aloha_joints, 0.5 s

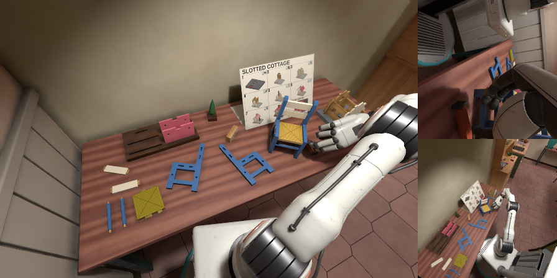R joints 57 51 66 -17 131 118, 478 -390 77, 52 31 -80, -52 86 0, 49, tips 22 31 176, 33 102 178, 9 102 178, -14 57 94, -31 55 85. Torso joints 485. Base. Camera 17 146 726, 63 -6 -78, -10 -99 0
[1.001, 0.884, 1.154, -0.291, 2.281, 2.051, 0.36, 0.022, 0.031, 0.176, 0.033, 0.102, 0.178, 0.009, 0.102, 0.178, -0.014, 0.057, 0.094, -0.031, 0.055, 0.085, 0.485, 0.000, 0.000, 0.000]

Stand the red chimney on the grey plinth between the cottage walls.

[0.999, 0.935, 1.121, -0.303, 2.277, 2.028, 0.36, 0.022, 0.031, 0.176, 0.033, 0.102, 0.178, 0.009, 0.102, 0.178, -0.014, 0.057, 0.094, -0.030, 0.055, 0.084, 0.485, 0.000, 0.000, 0.000]
